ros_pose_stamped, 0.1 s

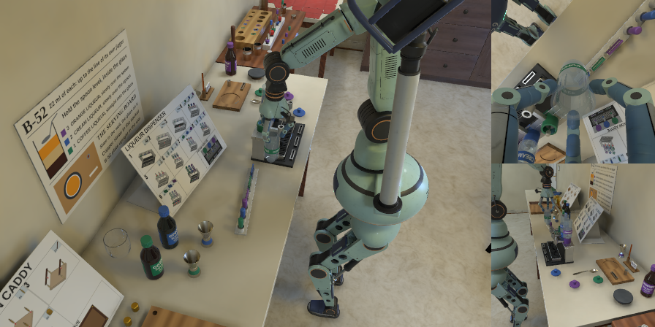R 313 106 232, -1 1 -100, 96 29 0, 48, tips 0 -31 146, 27 16 146, -28 17 146. Base. Camera 112 1165 1094, 20 -71 -68, -96 -27 0
pose: {position: {x: 0.3131, y: 0.1057, z: 0.2325}, orientation: {x: -0.597, y: -0.803, z: -0.001, w: 0.006}}
gripper: {position: 0.0475}
thumb: {thumb_x: 0.0000, thumb_y: -0.0313, thumb_z: 0.1464}
index: {index_x: 0.0272, index_y: 0.0159, index_z: 0.1462}
middle: {middle_x: -0.0279, middle_y: 0.0165, middle_z: 0.1465}
base: {forward: 0.0000, left: 0.0000, turn_left: 0.000}

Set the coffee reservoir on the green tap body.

pose: {position: {x: 0.3354, y: 0.0543, z: 0.2597}, orientation: {x: -0.491, y: -0.871, z: 0.002, w: 0.002}}
gripper: {position: 0.0327}
thumb: {thumb_x: 0.0000, thumb_y: -0.0151, thumb_z: 0.1407}
index: {index_x: 0.0079, index_y: 0.0053, index_z: 0.1377}
middle: {middle_x: -0.0079, middle_y: 0.0035, middle_z: 0.1375}
base: {forward: 0.0000, left: -0.0001, turn_left: 0.000}
